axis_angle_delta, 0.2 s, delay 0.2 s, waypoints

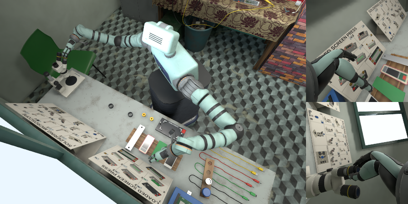R 646 -462 265, 79 14 -60, 32 75 58, 24, tips 12 23 106, 18 59 107, 3 60 107. L 404 435 229, 5 -31 -95, -99 -10 -2, 81, tips 13 10 103, 18 -89 104, 3 -90 105. Base. Camera 467 606 1159, -18 -43 -89, -88 47 -5

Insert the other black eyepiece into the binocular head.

right position: 0.8 0.4 -1.1; rotation: -0.64 -0.67 -0.39 0.2; gripper: 1.0; thumb: 0.2 2.5 -0.8; index: -0.1 -1.1 -0.3; middle: 0.1 -1.0 -0.3
left position: 0.0 0.0 0.0; rotation: -0.09 -0.92 -0.39 0.2
base: 0.0 0.0 0.0
